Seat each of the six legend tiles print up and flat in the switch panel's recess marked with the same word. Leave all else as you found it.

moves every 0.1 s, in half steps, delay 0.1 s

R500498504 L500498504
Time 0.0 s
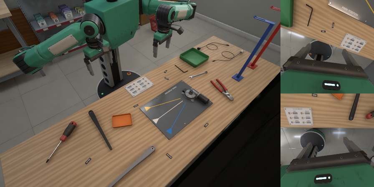C549 R450628397499600500434500425110e367613396 L530636442500600500434500425110e576608517

B502497500
B506490499
B513481498
B519471497
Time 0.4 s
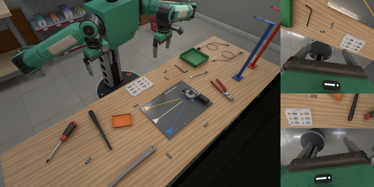C549 R449627395499600500433499425110e366613394 L530636439500600500434500425110e576608515

B524463497
B528456497
B532451496
L498498502 B535447495
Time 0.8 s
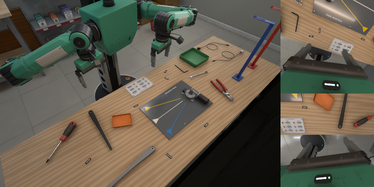C549 R445628374499600500433500426110e362614377 L526636418500600500433500425110e573608496

B536445495
B536444495
B534447495
B532451495
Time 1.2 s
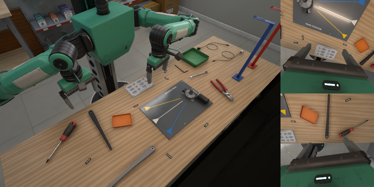C549 R438628345499600501432500427110e356613350 L519636388500600500432500426110e568608466

B529456496
B524462497
R500496504 B519470497
B513480498
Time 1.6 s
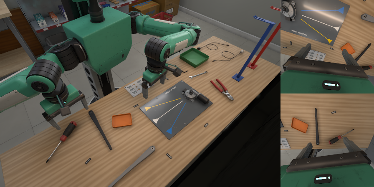C549 R433628324499600501431500428110e350613328 L514636365500600501432500427110e564608442

B507490499
hold
hold
hold
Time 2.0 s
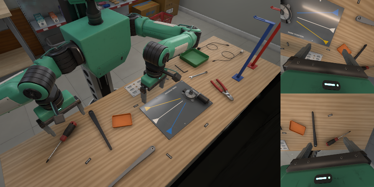C549 R432628320499600500431500428110e349613322 L513636361500600500431500427110e563608435

hold
hold
hold
hold
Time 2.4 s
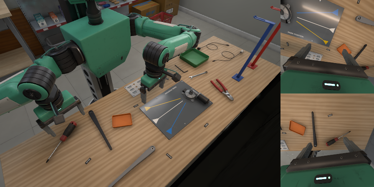C549 R431628319499600501430500428110e348613322 L513636361500600500431500427110e562608434

R503498494 L489498509e498486500
R510500477500500500495 L469500519500502500495e499466506
R522508446500498500500 L433510538500508500500e493438509
R532522423498494500495 L404528552500516500500e486442501
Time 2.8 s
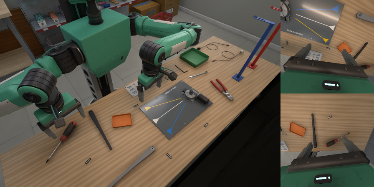C549 R433628316499600501431500428105e349613322 L509636363500600500430500428105e562605435

R532558423498492498500 L412574550500520500495e489494489
R527594440498492498495 L439616535500522500500e498550482
R517616464498492500500 L468624521500524502495e503572484
R509622485498490498495 L487604509500522502500e503562490
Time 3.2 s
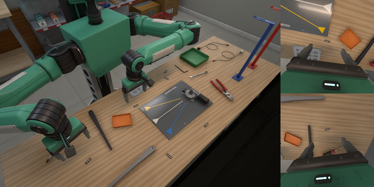C549 R439644300499600501435500424096e353616319 L492655372501600500420501440095e561602434

R502608498498492498500 L497566506498514502495
R498584502498492498495 L496532504498508500500
R498552504 L500510502500502500495
R500524504500498498495 L500502502500500500500
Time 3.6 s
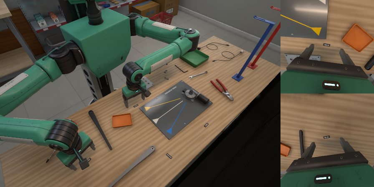C549 R440666299500600500440500420086e350620321 L491668372500600500415500448085e561611433

R500508502 L500498502500500500495
R500500502500500500495
L500498502500500500495
R500496504500500500495
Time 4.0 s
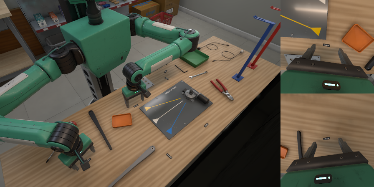C549 R440668299500600500440500420076e349621321 L491668372500600500415500447075e561612433

L500498504500500500495
R500498502500500500495
R500498502 L500496504498500500495
R500498504498500500495 L501496506
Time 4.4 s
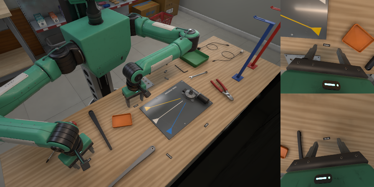C549 R440668299500600500440500420066e349621321 L491668372500600500415500447065e561612433

L501496506500500500495
R500496502500500500495
L498498502500500500495
R500498502500500500495
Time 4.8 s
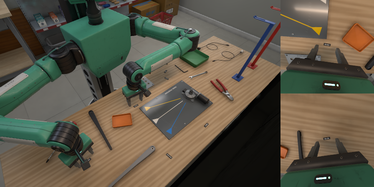C549 R440668299500600500440500420056e349621321 L492667373500600500415500447055e562611433

L500498502500500500495
R498498504500500500495
L500498502500500500495
R500498502500500500496
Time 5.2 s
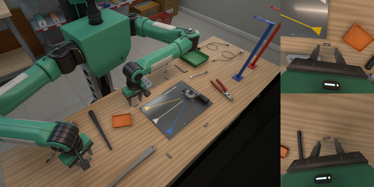C549 R439668299500600500440500420046e349621321 L492667373500600500415500447045e562611433

L500500502500500500497
R500504504 L500506502
R500512504 L500514502500498500500
R502520504e502498496 L500522502
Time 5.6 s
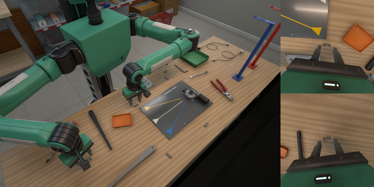C549 R440669299500600500440500420042e349621321 L492668373500600500415500447042e562612433

R502524504500498500495e504498498 L502528502498498500496
R500522504 L500526502
R500518502 L500520504
R500512502 L500512502
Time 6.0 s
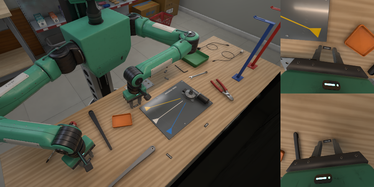C549 R440674300500600500441500419037e349621321 L492674373500600500416500446038e562615433

R500506502 L500506502
R500504504 L500506502
hold
hold
R500502502500500500495 L500504502500500500495
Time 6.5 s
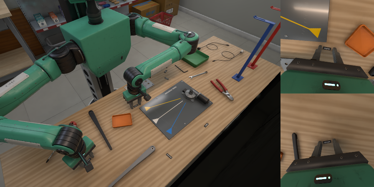C549 R440675300500600500441499419038e349621321 L492675373500600500416500446038e562615433

R500500502 L500502502
R500500502502500500495 L500500502500500500495
L500500502500500500495
R500500502500502500495
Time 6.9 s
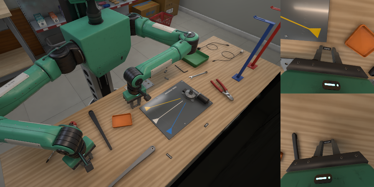C549 R440675300500600500441500419028e349621321 L492675373500600500416500446032e562615433

L500500502500500500495
R500500504500500498495
R500500504500498498504 L500500502500500500495
L500500502500500500504
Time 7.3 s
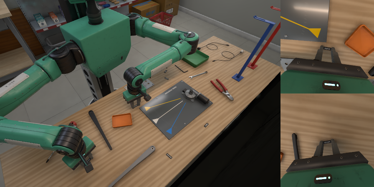C549 R440675299500600500440500420027e349621321 L492675373500600500416500446027e562615433

hold
L500496502500498500500
L500488504500490500500
L500470504500468500500
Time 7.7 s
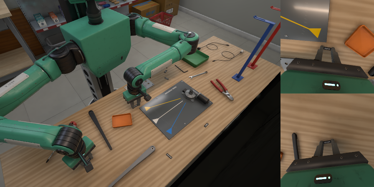C549 R440675299500600500441500419027e349621321 L492674373500600500417500445027e562615433

L501456508498444500500
L504452520500422500500
L507456534500408500500
L510464547500402500500
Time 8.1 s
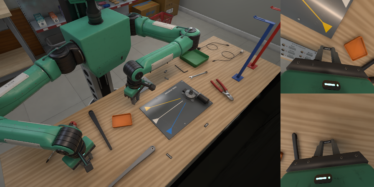C549 R440675299500600500441500419027e349621321 L492666375500600500451500413027e563611434

L511476555500402500500e521472534
L511486559500400500500e521474536
L511492561500400500500e521478538
L511494561500402500500e521478540
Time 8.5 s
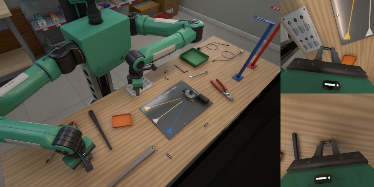C549 R440675299500600500441500419027e349621321 L494661387500600499523499403027e567604442

L511498561500402500500e519478541
L511500561500400502500e518478543
L511502561500402502500e518484543
L511504561500402500500e518486543
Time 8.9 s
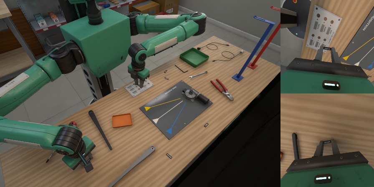C549 R440675299500600500441500419027e349622321 L497661400500600499582500443027e572599451

L511510559502400500500e515486541
L510520551500400500500
L508532544500404500500
L504536528500410500500
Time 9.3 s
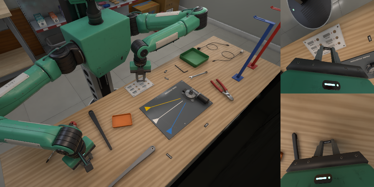C549 R440675299500600500441500419027e349622321 L499665411500600499599500514027e575596460

L503534514500420500500
L500524504500446500500
L500512502500472500500
L500502502500488500500
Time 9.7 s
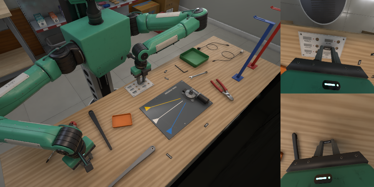C549 R440675299500600500441500419027e349622321 L499671413500600500581500559027e576598462

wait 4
L500500502
hold
hold
L498500502
hold
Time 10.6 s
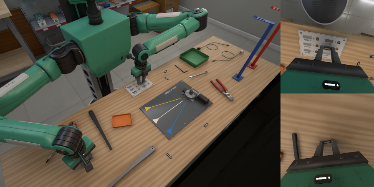C549 R440675299500600500441500419027e349622321 L500671413500600500579500562027e576598462

hold
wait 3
L504506504500498500500
L506512505
L504510506
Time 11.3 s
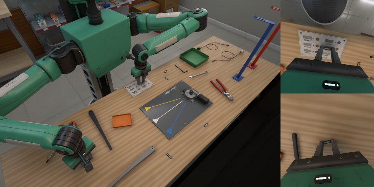C549 R440675299500600500441500419027e349622321 L500672414500600500578500562027e576599461

L502504502498498500510
L500500502500498500507
L500498502500500500500e500496500
Le498492500
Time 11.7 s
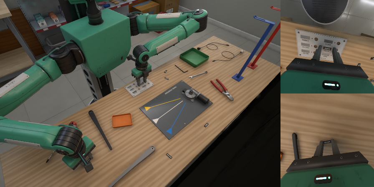C549 R440675299500600500441500419027e349622321 L500674414500600500578500563036e577600462

hold
hold
hold
L496500502500502500500
L494500501
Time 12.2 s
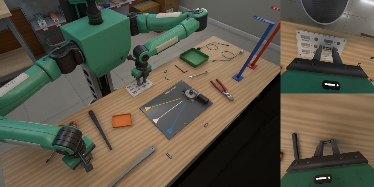C549 R440675299500600500441500419027e349622321 L500673414500600500578500563034e577599462

L494498499500502500500
L496498498
L500498502
L502498506
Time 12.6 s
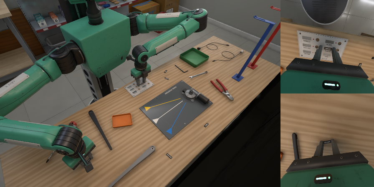C549 R440675299500600500441500419027e349622321 L499673413500600500579500562034e576599461

L499496510504500504500
L489492513509500507500
L475494508511500509500
L464500503511500507500
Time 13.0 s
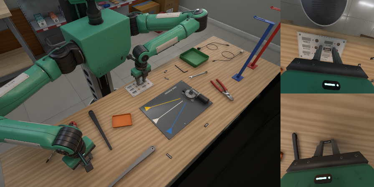C549 R440675299500600500441500419027e349622321 L499673415497600503579500562034e576599461

L474504498
L490504495502500502500
L499502494
L504500496
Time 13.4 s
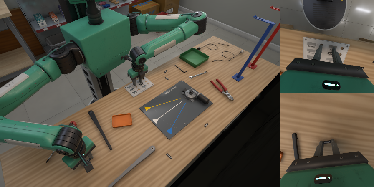C549 R440675299500600500441500419027e349622321 L493673414494599508579499562034e574600456

L500498502
L497498508
L497498508
L498498504
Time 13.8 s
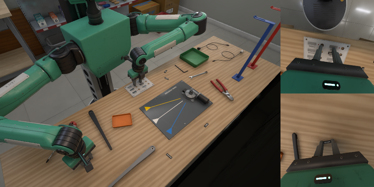C549 R440675299500600500441500419027e349622321 L493673414494599509579500562034e574601456

hold
hold
R500488504 L500486502498502500500
R503472510500502500500 L506472498498510500508
R515450535500504500500 L530456477500534500500
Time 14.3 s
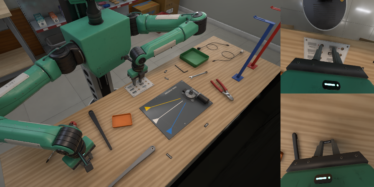C549 R440674300500600500441500419027e349622321 L493672414494599508579500561034e574600456

R529436564500506500500 L558446453498560498500
R546448594500506502500e542486478 L583458431498580498500
R556468614500508502500e558484473 L598476420498592500500
R560484623502508500500 L603486413496598500500
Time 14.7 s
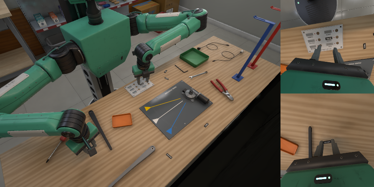C549 R446663312500600499438500422027e354620319 L504663404498600509597500525042e576598459

R561490625502510500500 L603492411494600501500e502522496
R559492628502510500500 L603494411496600500500e499520488
R559496626502508500500 L605496411496600500500e497518484
R561498625502508500500 L605498413496598500500
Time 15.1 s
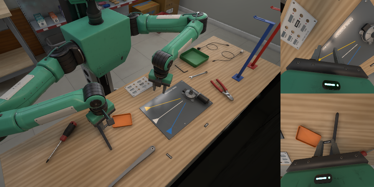C549 R460661338500600499432499427027e371617312 L527661385502600506589501454042e576603459

R560500623502508500500 L601500413494596501500
R558502622502508500500e644486494 L599502413496596502500
R558504622502508500500e647482504 L599502415496596502500
R558506618502510500500 L597504416496594502500
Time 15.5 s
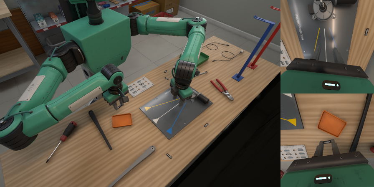C549 R473661364500600499428499431027e400615308 L549661366503600502535501406042e575607454

R556508614502510500500 L592508420498590502500
R551514608502508500500 L588512422498588500500
R542532589502506500500 L575524434498586500500
R532546568502506498500 L556534447498582500500
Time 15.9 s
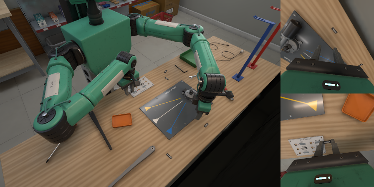C549 R485663388499600499424499436027e432612313 L570662348500600500468500405042e568611441

R519538539502506498500 L532532469500560498500
R505524514 L509522489500532498500
R500510504 L500510498498514498500
hold
